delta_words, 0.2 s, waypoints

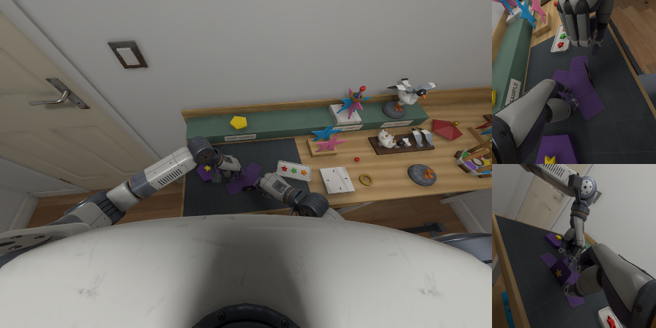R 46 611 216, -38 88 29, -65 -48 59, 4, tips 15 21 125, 20 42 64, 5 40 64, -10 37 59, -21 38 54. L -67 648 265, -13 97 -20, -90 -20 -38, 0, tips 26 -73 104, 15 -107 123, 5 -40 64, -10 -38 59, -21 -38 54. Base. Head 0 62. Camera 671, 0 89 46, 100 0 0

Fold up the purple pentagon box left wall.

R right 21 down 9 away 16 tipnear 2 ccw 9 open 1t500500500i500500501m500500500r500499501l501500500 L left 2 down 4 near 1 tipnear 1 tipleft 1t500500500i501502501m500500500r500500500l500501500 B500500500
